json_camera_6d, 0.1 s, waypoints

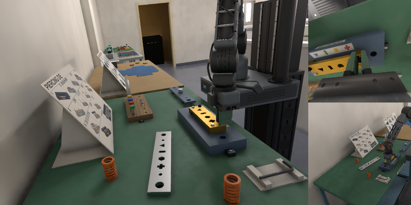R 224 54 639, 11 93 35, 12 33 -94, 12. Base. Camera 371, -11 -93 -34
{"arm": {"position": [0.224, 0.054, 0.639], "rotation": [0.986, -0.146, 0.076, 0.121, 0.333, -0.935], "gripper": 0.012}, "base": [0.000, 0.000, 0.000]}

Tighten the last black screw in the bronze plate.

{"arm": {"position": [0.221, 0.058, 0.631], "rotation": [0.677, 0.182, -0.713, -0.728, 0.312, -0.611], "gripper": 0.000}, "base": [0.000, 0.000, 0.000]}
